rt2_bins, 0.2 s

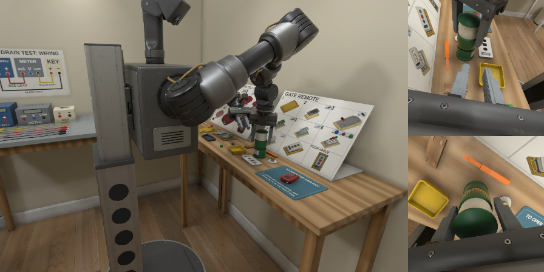R 485 -66 78, -1 0 -100, 70 -71 0, 59. L 487 61 103, -21 -84 -50, -97 25 0, 24. Base. Camera -163 -807 412, 42 85 -32, 90 -44 2

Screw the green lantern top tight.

0 128 129 129 127 128 210 118 128 128 128 128 128 128 199 128 128 128
